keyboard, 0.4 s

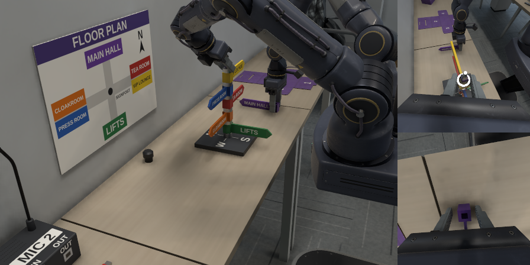R 273 612 1442, 0 100 0, -49 0 -87, 52. L 73 371 1200, 51 71 49, 69 0 -72, 29. Base. Camera 1381, -2 44 90, 100 4 0

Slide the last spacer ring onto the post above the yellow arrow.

R> a1 f1 x40 L> z20
